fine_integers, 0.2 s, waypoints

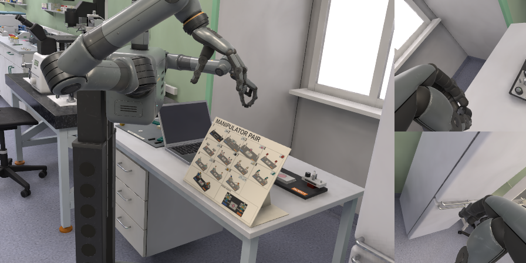R 336 -449 531, 0 1 -100, 98 -19 0, 96, tips 17 -13 122, 29 106 123, 6 107 125, -18 107 121. L 491 418 276, -1 0 -100, -97 -25 1, 13, tips 17 -31 123, 25 -60 124, 6 -60 124, -14 -42 56. Base. Camera 329 -1432 715, -3 95 -31, 100 6 7
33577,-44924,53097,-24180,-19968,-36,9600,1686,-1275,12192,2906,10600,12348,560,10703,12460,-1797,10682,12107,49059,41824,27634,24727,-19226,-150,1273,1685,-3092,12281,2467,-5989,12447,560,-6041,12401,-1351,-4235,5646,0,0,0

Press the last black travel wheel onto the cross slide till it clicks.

33629,-44855,53118,-24154,-20016,6,9600,1682,-1267,12195,2905,10593,12350,560,10697,12462,-1797,10676,12109,49039,41851,27636,24731,-19229,-134,0,1994,-5254,11541,2369,-4662,11958,560,-5067,11898,-1326,-4105,5785,-1,0,-1106
